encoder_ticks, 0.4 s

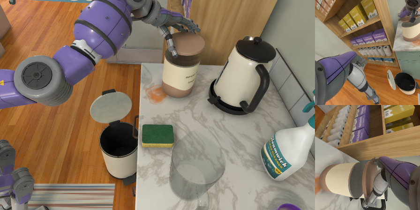R joints 123 40 -62 54 40 -72 -14, 730 -438 1062, 11 -63 -77, 98 17 0, 96, tips -1 -5 121, 25 132 109, 2 128 114, -16 133 108. L joints 153 18 -79 98 -95 100 -101, 484 -29 1151, 0 0 -100, -100 0 0, 96, tips 15 12 123, 21 -106 124, 4 -106 125, -13 -107 122. Torso joints 336. Camera 253 -762 1448, 50 41 -76, 69 -72 6
3452,2498,1342,2667,2499,1224,1888,96,-1,-5,121,25,132,109,2,128,114,-16,133,108,3792,2249,1149,3162,969,3183,903,96,15,12,123,21,-106,124,4,-106,125,-13,-107,122,336

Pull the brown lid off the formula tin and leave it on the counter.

3440,2542,1353,2698,2510,1226,1874,96,1,21,124,25,126,114,2,102,120,-16,133,108,3793,2247,1149,3162,969,3184,904,96,15,12,123,21,-106,124,4,-106,125,-13,-107,122,336
